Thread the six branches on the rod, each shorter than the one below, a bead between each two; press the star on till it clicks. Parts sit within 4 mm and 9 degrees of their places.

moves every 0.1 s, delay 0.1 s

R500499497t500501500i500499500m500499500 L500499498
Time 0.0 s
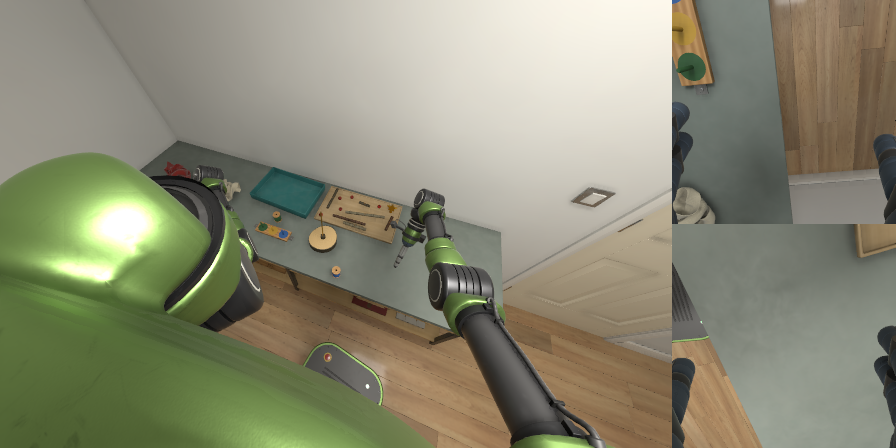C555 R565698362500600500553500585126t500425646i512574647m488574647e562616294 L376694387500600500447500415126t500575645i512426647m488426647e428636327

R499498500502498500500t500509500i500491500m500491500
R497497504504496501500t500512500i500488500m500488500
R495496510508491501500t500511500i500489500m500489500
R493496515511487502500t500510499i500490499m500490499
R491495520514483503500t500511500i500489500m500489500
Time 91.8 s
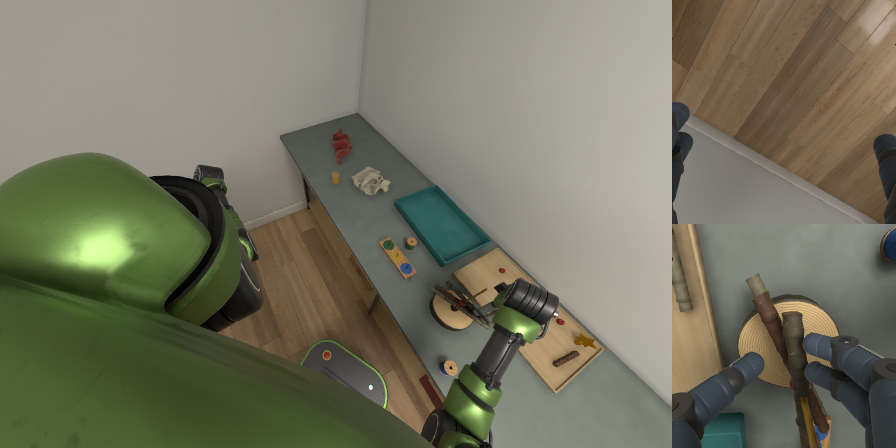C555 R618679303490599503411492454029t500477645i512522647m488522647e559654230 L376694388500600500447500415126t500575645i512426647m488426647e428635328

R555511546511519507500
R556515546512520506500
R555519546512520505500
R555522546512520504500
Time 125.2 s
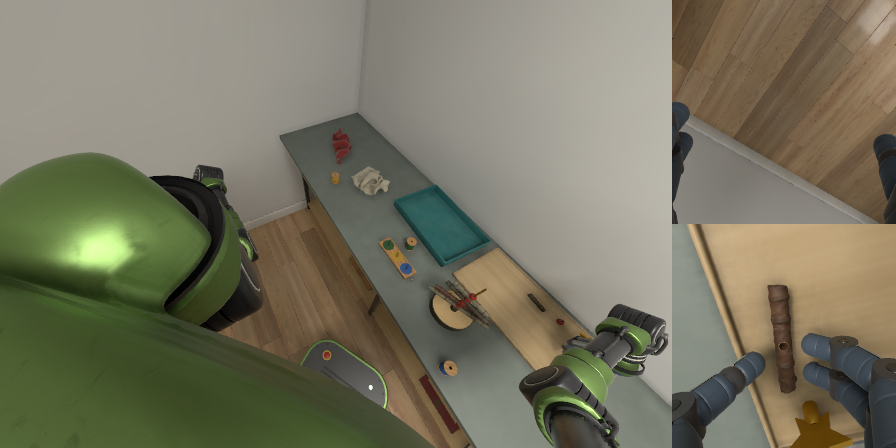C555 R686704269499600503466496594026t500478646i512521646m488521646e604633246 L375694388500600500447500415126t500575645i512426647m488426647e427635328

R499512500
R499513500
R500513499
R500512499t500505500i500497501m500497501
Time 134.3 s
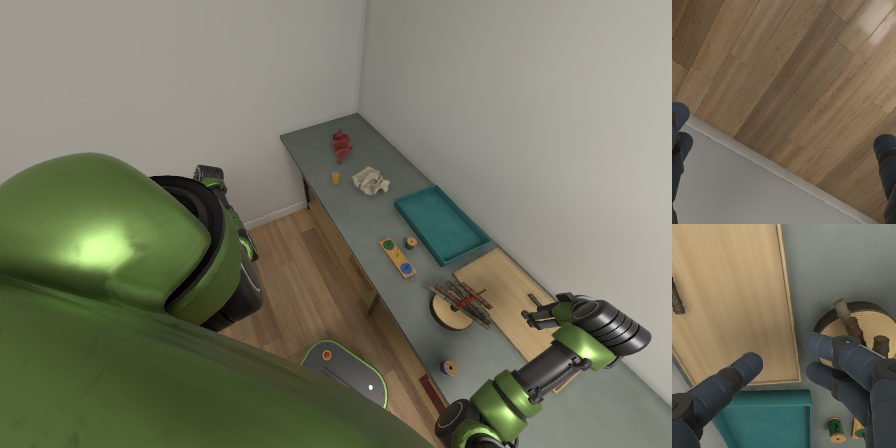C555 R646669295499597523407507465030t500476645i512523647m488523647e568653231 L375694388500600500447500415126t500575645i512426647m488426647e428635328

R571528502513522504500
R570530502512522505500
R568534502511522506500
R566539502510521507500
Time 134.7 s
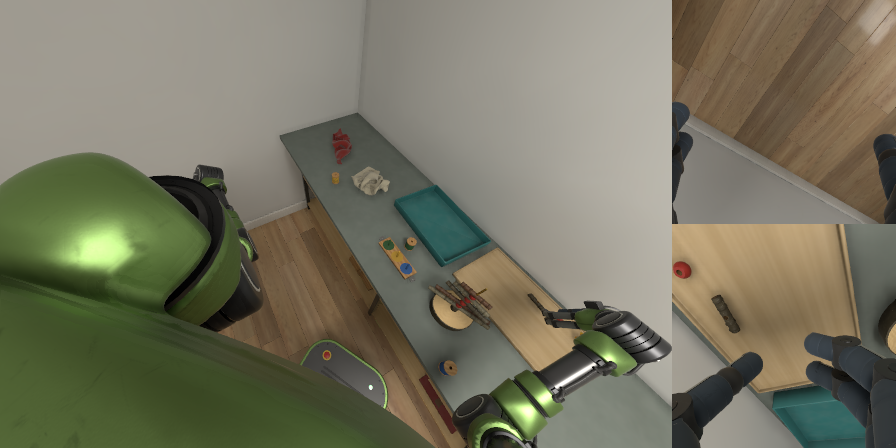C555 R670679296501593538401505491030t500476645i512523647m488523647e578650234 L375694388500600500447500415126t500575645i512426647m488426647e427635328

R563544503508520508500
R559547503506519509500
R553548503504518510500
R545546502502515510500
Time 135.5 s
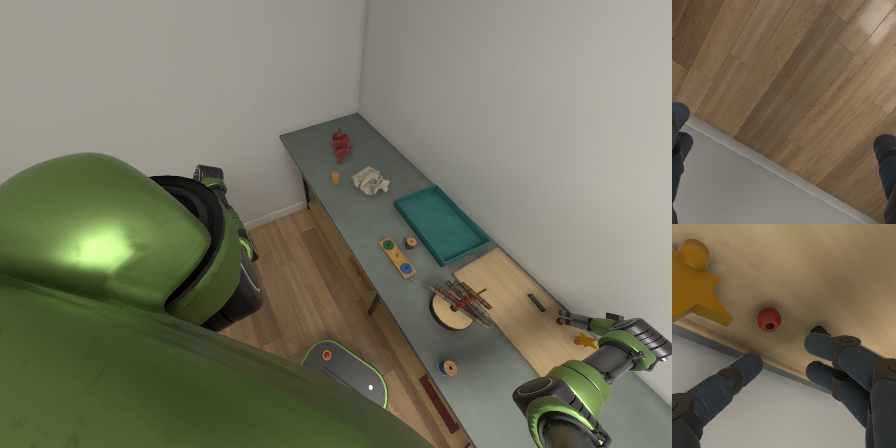C555 R697703298498589546403486521030t500476645i512523647m488523647e603635242 L375694388500600500447500415126t500575645i512426647m488426647e427635328

hold
hold
hold
hold
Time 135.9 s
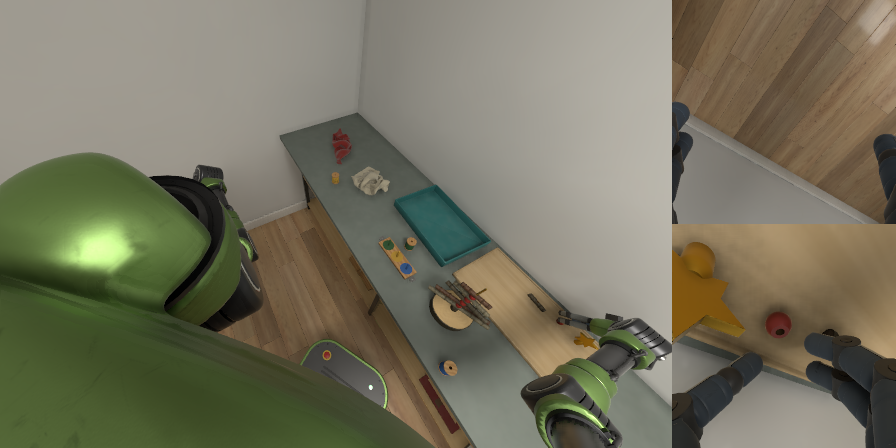C555 R698703298498589546403486522030t500476645i512523647m488523647e604635242 L375694388500600500447500415126t500575645i512426647m488426647e427635328

R499502499500504500500
R498505499500507500500
R498510499500507500500
R498513499
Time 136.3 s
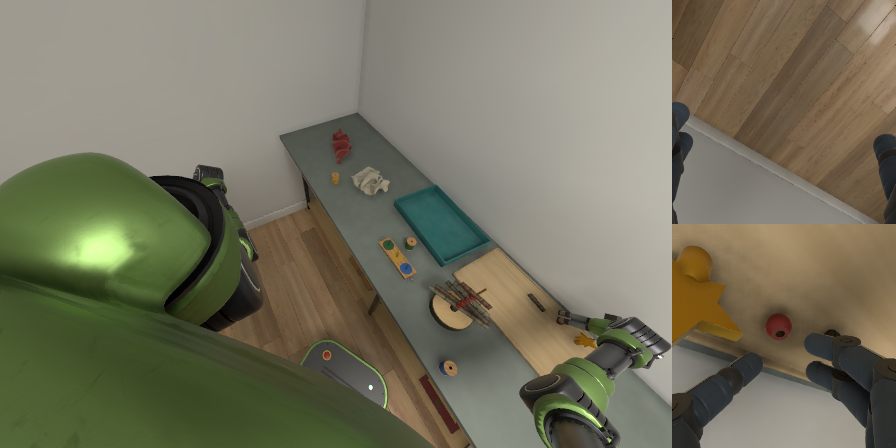C555 R698705298500589546405486527030t500476645i512523647m488523647e603635243 L375694388500600500447500415126t500575645i512426647m488426647e427635328

R499515499
R499515499t500504500i500495500m500495500
R500512499t500505500m500494500
R500509499i500495500m500494500
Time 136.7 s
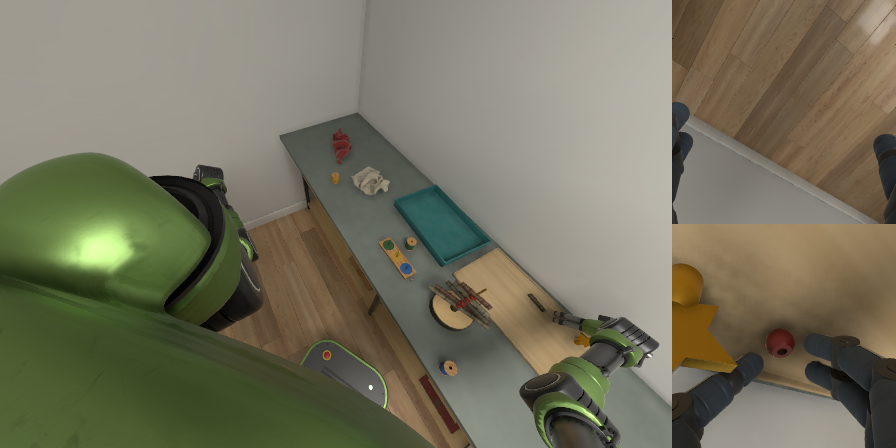C555 R697710298501589546405486528022t500479645i512519647m488519647e604634243 L375694388500600500447500415126t500575645i512426647m488426647e427635328

Rt500505500i500495500m500495500
Rt500501500i500499500m500498500
Rt500505498i500495498m500495498
Rt500510496i500492497m500492497
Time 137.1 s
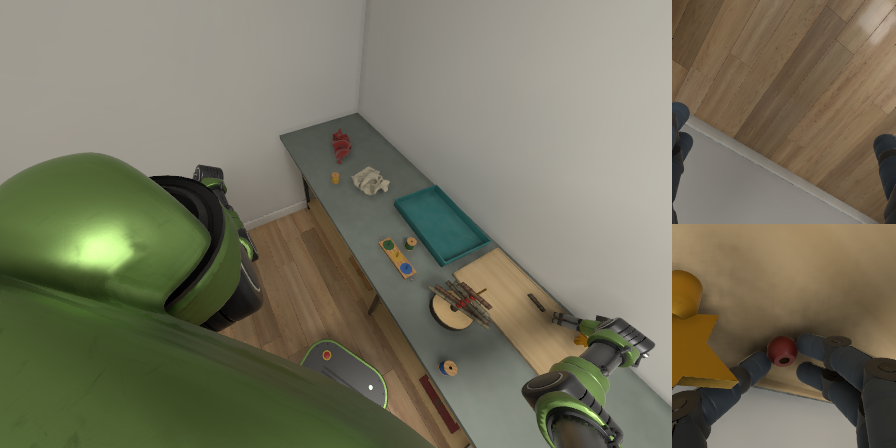C555 R698710298501589546405486528016t500483645i512517646m488514646e605634243 L375694388500600500447500415126t500575645i512426647m488426647e427635328

Rt500512495i500489496m500490496
hold
Rt500508497i500489496
Ri500488496
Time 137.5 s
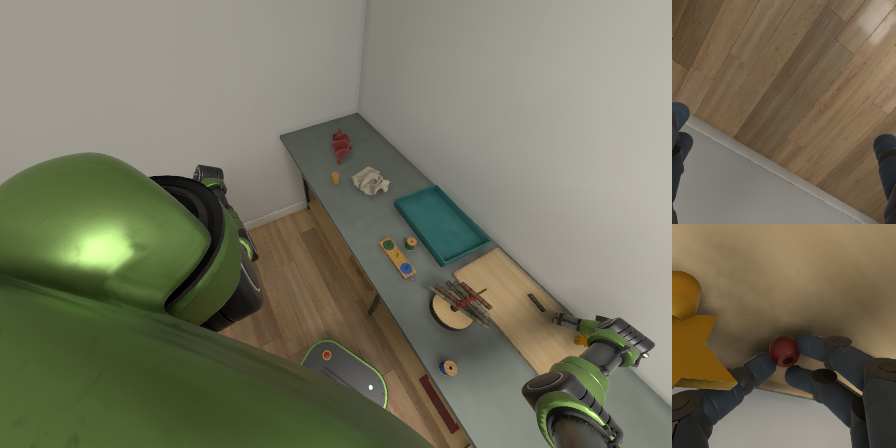C555 R698710298501589546405486528008t500486643i512517646m488506643e605634243 L375694388500600500447500415126t500575645i512426647m488426647e427635328

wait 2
R499490499
R497479499
R489464501500499500500t500505499i500489497m500501501
R478454502500497500500t500501500i500492498m500504502
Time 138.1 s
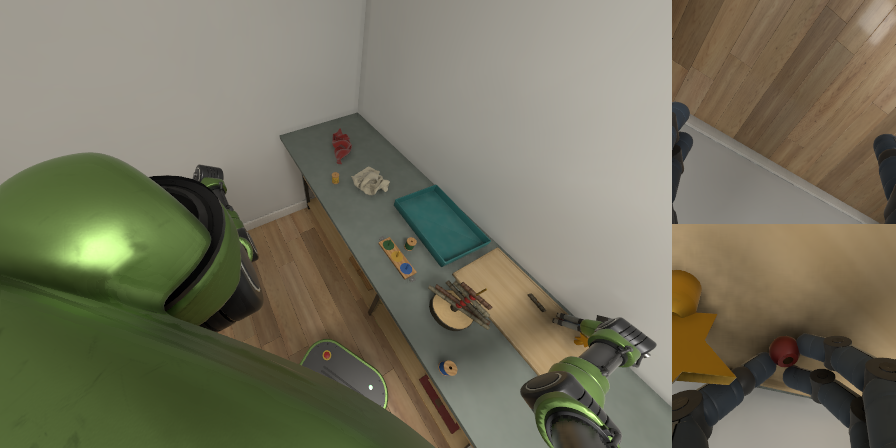C555 R697706298501589545405486528009t500486644i512517646m488506643e602636243 L375694388500600500447500415126t500575645i512426647m488426647e427635328

R462451503500495501500t500500501i500493498m500505502
R451451504501493501500t500502500
R443453505501491501500t500504499m500501501
R440454506500490501500t500506498i500493498m500499500
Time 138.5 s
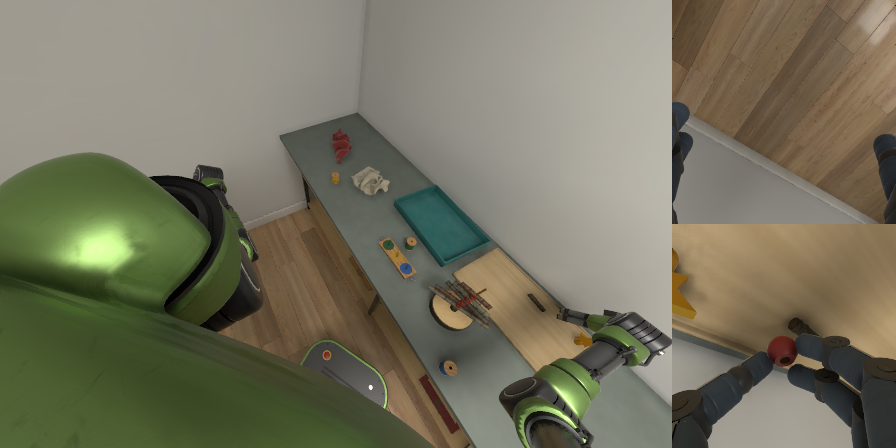C555 R687693299499589546404486524013t500483645i512516646m488510645e591643239 L375694388500600500447500415126t500575645i512426647m488426647e427635328

R439454506500490501500t500507498
R438455506500490502500i500492498m500498500
R438455506500491502500
R438455506500491502500t500504499i500493498m500499500
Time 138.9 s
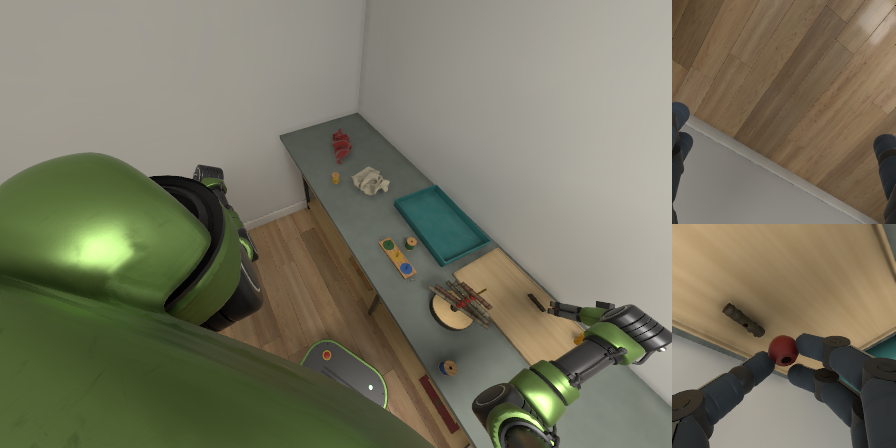C555 R668679301494589545402486514011t500485645i512517647m488509645e580649237 L375694388500600500447500415126t500575645i512426647m488426647e427635328

R438454506500490501500t500502499m500501500
R439454506500490501500t500501500i500494498m500503501
R439455506500490501500t500500501i500495498
R439455506500490502500m500503501
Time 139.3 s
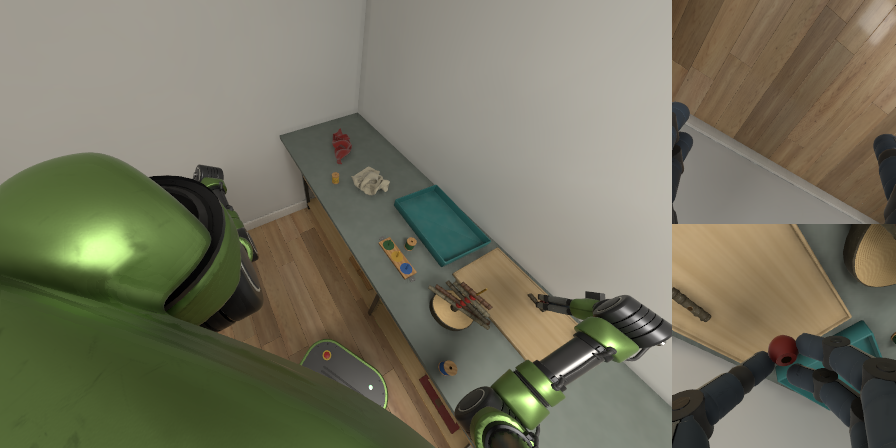C555 R647663304489589544401485504013t500483646i512516647m488510646e573651236 L375694388500600500447500415126t500575645i512426647m488426647e428635328

R438457506500490502500t500501499i500497499
R436459507500490502500
R433466507500490502500i500498500m500502500
R431473507500490502500m500501500
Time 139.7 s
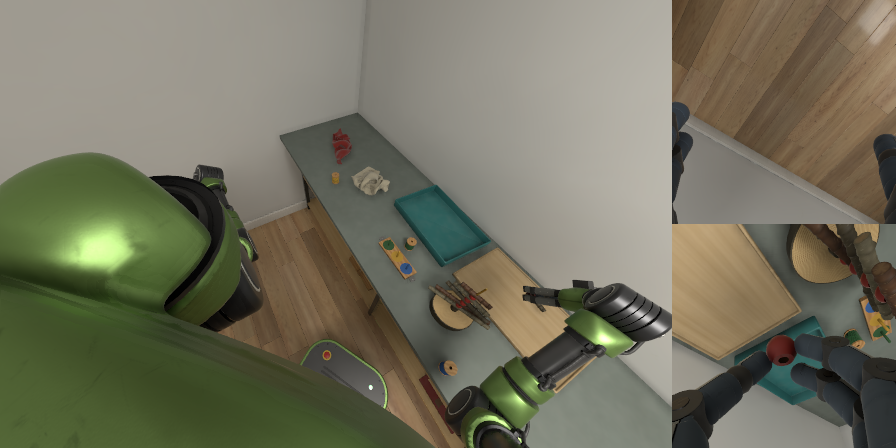C555 R630652306484589542401485495014t500483645i512516647m488512646e569652236 L375694388500600500447500415126t500575645i512426647m488426647e428635328

R434482506500491501500t500504499i500495499m500499500
R441490505500492501500t500506498i500493498m500497499
R455496504500494501500
R469499502t500504499i500494498
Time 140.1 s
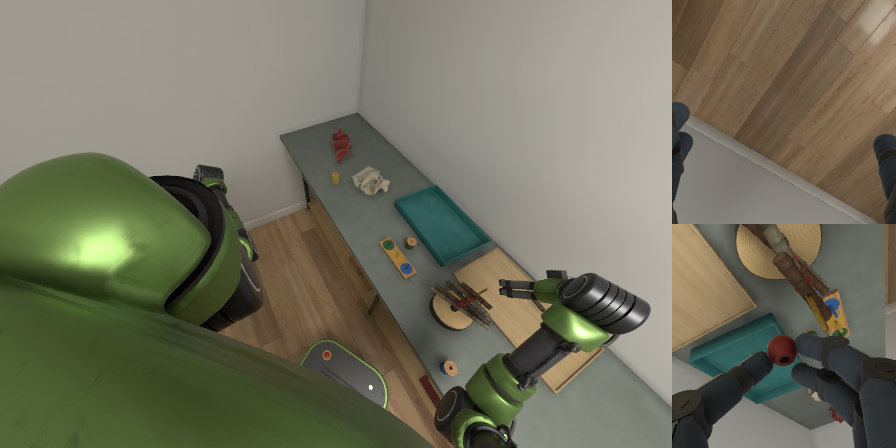C555 R608646308479589540402484486012t500484645i512516647m488511646e563653235 L376694388500600500447500415126t500575645i512426647m488426647e428635328

R483500501t500502500i500496498m500501500
hold
R497500499501499501500
R499500499
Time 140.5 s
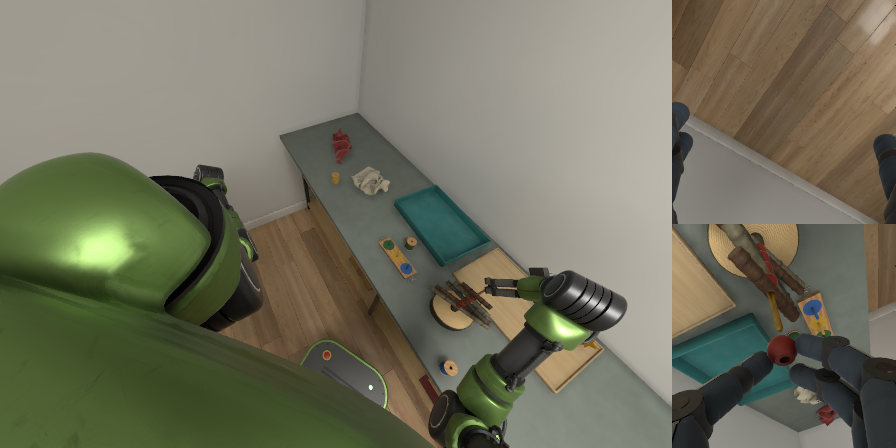C555 R604646308478589540403483484013t500483645i512516647m488511645e562654234 L376694388500600500447500415126t500575645i512426647m488426647e428635328

hold
hold
R500502499501500499500
R500505499501500498500
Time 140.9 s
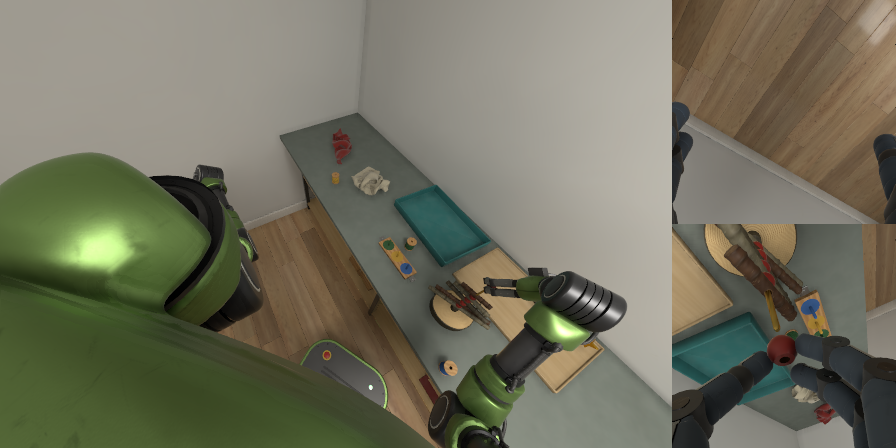C555 R604647309478589541403483483013t500483646i512516647m488511646e561654233 L376694388500600500447500415126t500575645i512426647m488426647e428635328

R499507499
R499508499
R500510499
R500513498
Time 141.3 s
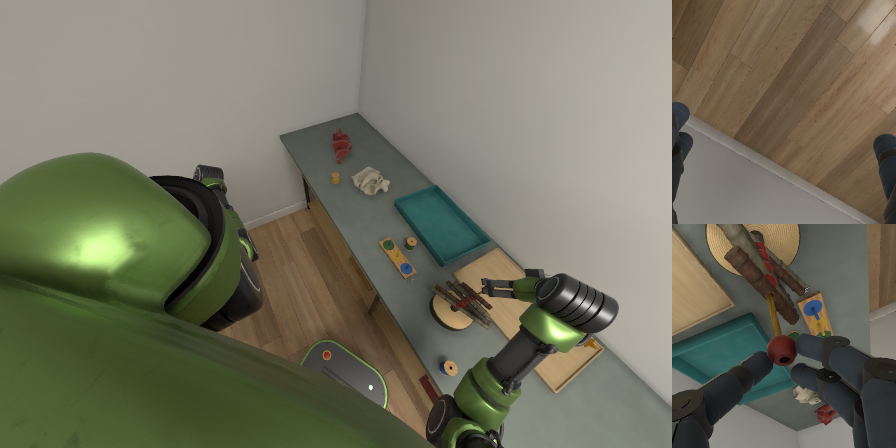C555 R604649309479589541403485483013t500483646i512516647m488511646e560654231 L376694388500600500447500415126t500575645i512426647m488426647e428635328

R501521498
R501528498
R501531499
R500530498t500502499i500497499
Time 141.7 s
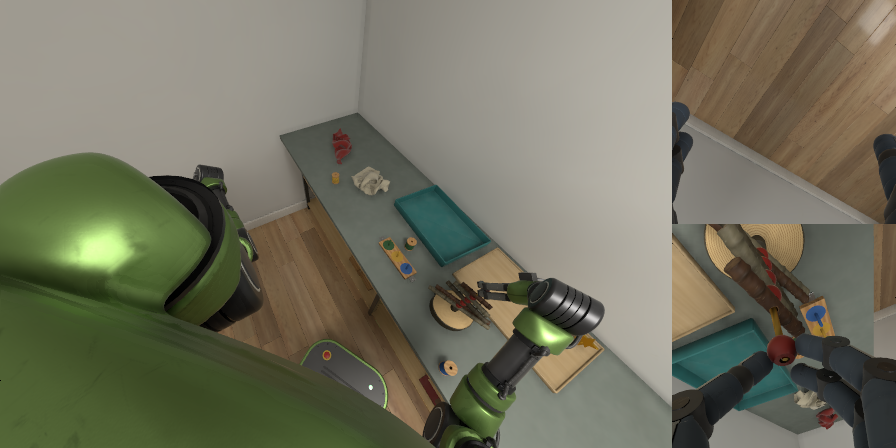C555 R604658309479589541403485483013t500483646i512516647m488511646e556655227 L376694388500600500447500415126t500575645i512426647m488426647e428635328

R500523499t500501500i500499500
R500515498t500499500i500501500m500501500
R500508499t500498500i500502500m500503500
Rt500496500i500503500m500504500
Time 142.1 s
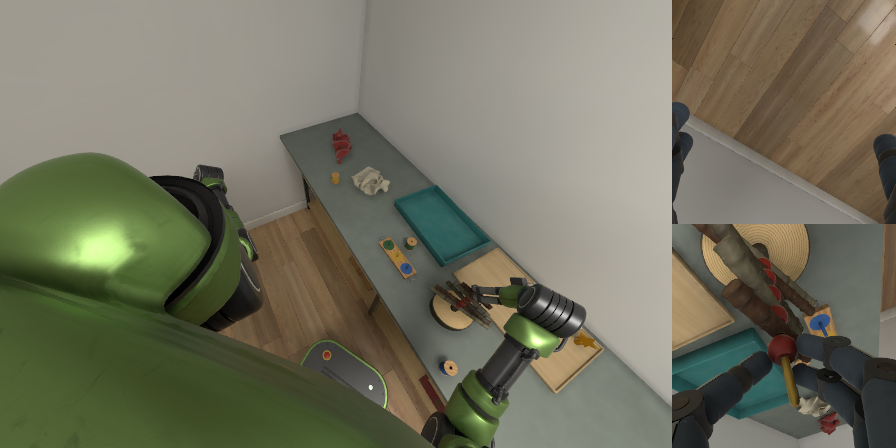C555 R604663309479589541403485483016t500482646i512518647m488513646e554655224 L376694388500600500447500415126t500575645i512426647m488426647e428635328

Rt500495500i500504500m500505500
Rt500495500i500504500m500508501
Ri500503500m500507501
hold
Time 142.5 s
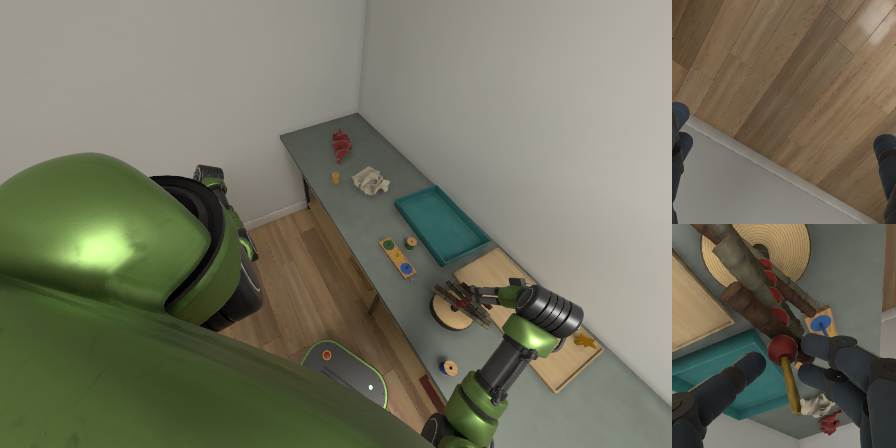C555 R604663309479589541403485483027t500477646i512522647m488520646e554655224 L376694388500600500447500415126t500575645i512426647m488426647e428635328

R501498497
R502493490m500502500
R505488481
R514487468498499499500
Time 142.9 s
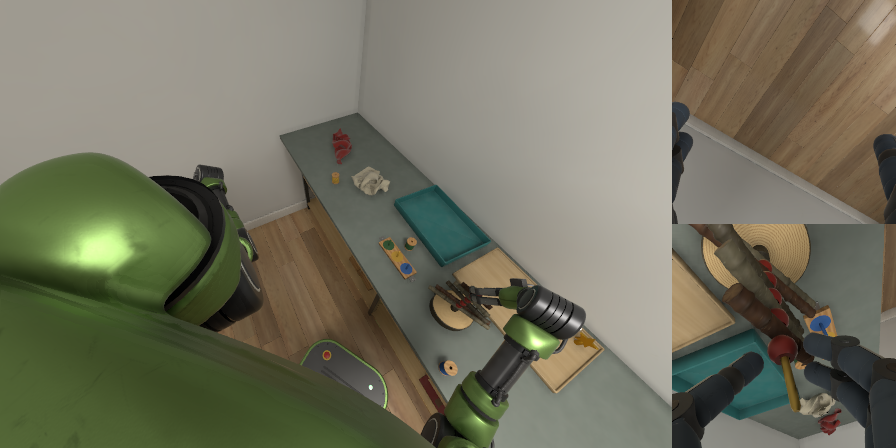C555 R604661306479589541403485483029t500476646i512522647m488522646e554655223 L376694388500600500447500415126t500575645i512426647m488426647e428635328

R525490459496497498500t500501500i500499500m500499500
R538499455493496496500t500504499i500497499m500497500
R549509456491494495500t500501500i500499500m500501500
R558519466489494495500m500499500
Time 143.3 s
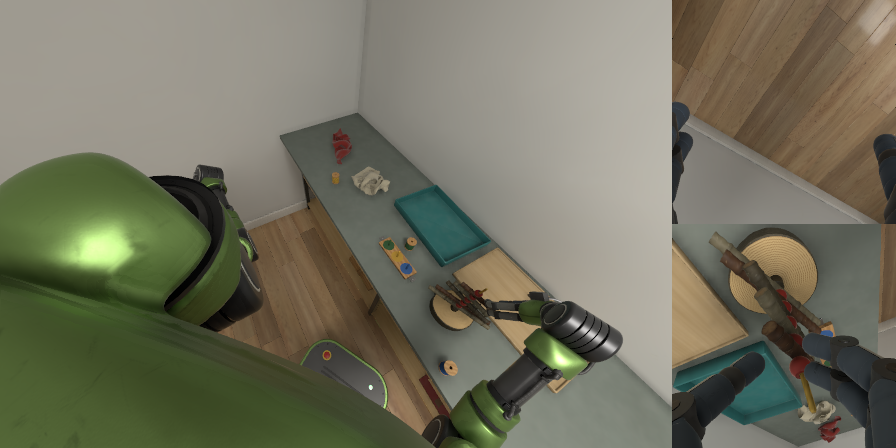C555 R616661293481592534403487480026t500478645i512521647m488522646e555655223 L376694388500600500447500415126t500575645i512426647m488426647e428635328

R563526478489493495500
R566530493490494494500m500499500
R566533505491494494500
R566534514491495494500
